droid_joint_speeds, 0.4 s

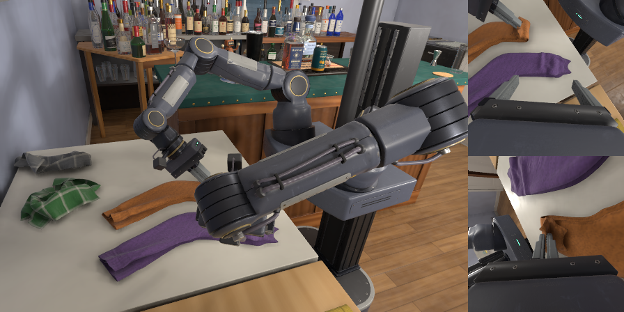R joints 4 69 35 69 -14 83 -25, 445 28 824, -60 37 -71, 60 -37 -71, 3. L joints 38 49 38 71 -14 92 -122, 472 265 879, -38 -55 -74, -83 56 0, 110. Torso joints 444. Base. Camera 685 681 1301, -37 -79 -49, -91 40 4

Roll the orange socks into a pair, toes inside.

[0.05, 0.17, 0.00, -0.22, 0.05, 0.16, -0.12, 0.96, 0.00, 0.00, 0.00, 0.00, 0.00, 0.00, 0.00, 0.00, 0.000, 0.000, 0.000, 0.000]
